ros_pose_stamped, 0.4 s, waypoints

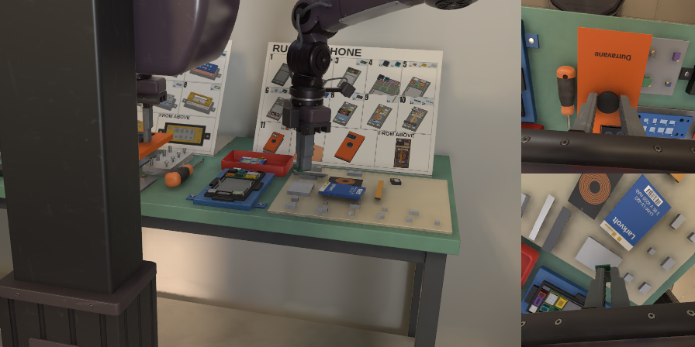R 433 -188 921, 0 0 -100, -77 -64 0, 6. L 412 158 953, 0 0 -100, 0 100 0, 28. Base. Camera -723 -377 1283, 92 22 -31, 24 -97 2
right_pose: {position: {x: 0.4332, y: -0.1879, z: 0.9211}, orientation: {x: 0.906, y: -0.424, z: 0.001, w: 0.001}}
right_gripper: {position: 0.0062}
left_pose: {position: {x: 0.4116, y: 0.1578, z: 0.9528}, orientation: {x: 0.000, y: 1.000, z: 0.000, w: 0.002}}
left_gripper: {position: 0.0281}
base: {forward: 0.0000, left: 0.0000, turn_left: 0.000}

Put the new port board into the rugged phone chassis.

right_pose: {position: {x: 0.3686, y: -0.0827, z: 0.9202}, orientation: {x: 0.776, y: -0.631, z: -0.001, w: 0.000}}
right_gripper: {position: 0.0002}
left_pose: {position: {x: 0.4114, y: 0.1583, z: 0.9528}, orientation: {x: 0.000, y: 1.000, z: 0.000, w: 0.002}}
left_gripper: {position: 0.0001}
base: {forward: -0.0002, left: 0.0000, turn_left: 0.000}
